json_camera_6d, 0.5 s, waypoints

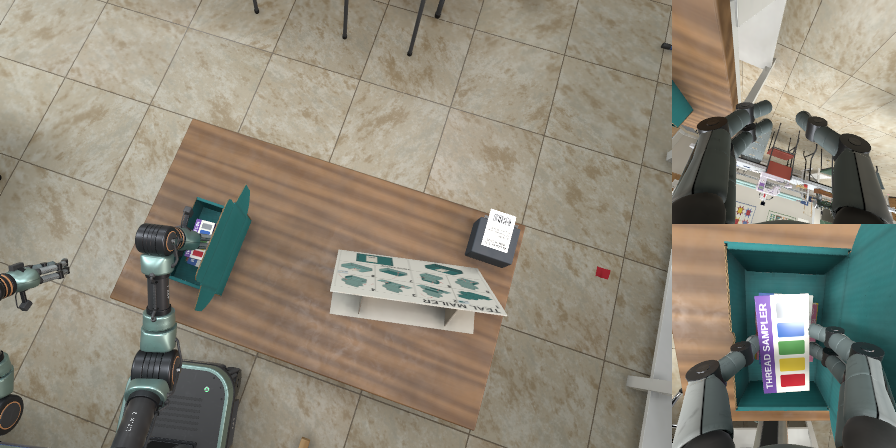R -379 39 1234, 11 2 99, 97 22 -11, 49, tips 0 -33 146, 12 33 147, -12 33 147. L -780 116 1239, 23 -23 95, -97 -2 23, 25, tips 0 22 145, 12 -21 146, -12 -20 146. Base. Camera 1327, -1 -24 -97
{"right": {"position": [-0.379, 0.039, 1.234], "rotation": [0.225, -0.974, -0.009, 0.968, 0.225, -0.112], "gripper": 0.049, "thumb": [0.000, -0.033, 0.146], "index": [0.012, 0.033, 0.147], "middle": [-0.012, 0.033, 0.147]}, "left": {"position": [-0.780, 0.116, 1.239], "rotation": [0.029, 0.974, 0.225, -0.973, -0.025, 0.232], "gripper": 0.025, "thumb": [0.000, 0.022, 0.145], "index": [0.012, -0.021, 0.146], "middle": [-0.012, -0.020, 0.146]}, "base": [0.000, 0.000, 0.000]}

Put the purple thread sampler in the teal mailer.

{"right": {"position": [-0.374, 0.047, 1.247], "rotation": [0.300, -0.954, -0.020, 0.946, 0.301, -0.120], "gripper": 0.034, "thumb": [0.000, -0.020, 0.143], "index": [0.012, 0.023, 0.145], "middle": [-0.012, 0.022, 0.145]}, "left": {"position": [-0.780, 0.116, 1.239], "rotation": [0.029, 0.974, 0.225, -0.973, -0.025, 0.231], "gripper": 0.025, "thumb": [0.000, 0.021, 0.145], "index": [0.012, -0.021, 0.146], "middle": [-0.012, -0.020, 0.146]}, "base": [0.000, 0.000, 0.000]}
